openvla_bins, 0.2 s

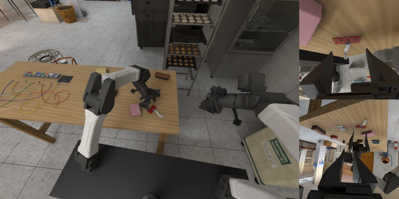R 253 32 550, -62 -5 78, -62 65 -45, 20. L 8 36 733, 57 74 36, 56 -67 49, 75. Camera 648, 0 -60 -80

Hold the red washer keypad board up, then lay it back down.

128 128 128 128 128 128 66 120 119 108 127 113 110 255
